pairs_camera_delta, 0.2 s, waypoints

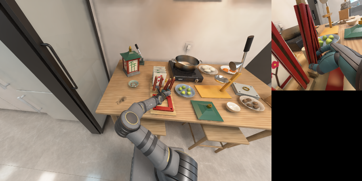R 253 -4 794, 2 -32 95, 100 1 -1, 11, tips 15 26 104, 22 50 105, 0 49 104. Base. Head 6 46. Camera 613, 0 -70 -72

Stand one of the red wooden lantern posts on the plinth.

position x=+1 y=+1 z=-2 grip=-10 thumb thumb_x=-3 thumb_y=+35 thumb_z=-19 index index_x=-4 index_y=-17 index_z=-7 middle middle_x=+4 middle_y=-15 middle_z=-8 | base forward=-38 left=-5 turn_left=+0.0
